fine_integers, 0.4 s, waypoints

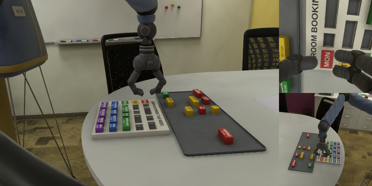R 685 -118 60, -2 0 -100, -99 -13 2, 27, tips 0 -25 159, 15 24 160, -15 24 161. Base. Camera 691 -1073 359, -4 96 -29, 100 3 -3
68506,-11764,6022,23453,-20670,-305,2658,0,-2502,15886,1517,2411,16025,-1517,2401,16051,0,0,0

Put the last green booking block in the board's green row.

76792,-931,5615,23789,-20563,-64,2676,0,-2475,15890,1517,2375,16015,-1517,2365,16040,1,5,1
